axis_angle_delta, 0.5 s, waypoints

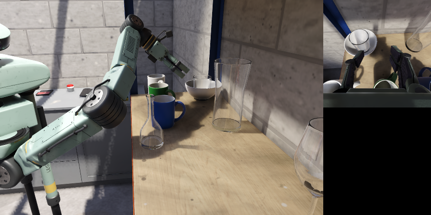R 472 572 151, 57 50 -65, 66 -75 0, 69. Camera 969 -200 352, -57 74 -37, 79 61 -1

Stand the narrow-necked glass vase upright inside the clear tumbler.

position: 1.9 -19.3 1.8; rotation: 0.39 -0.54 -0.75 3.7; gripper: 6.0
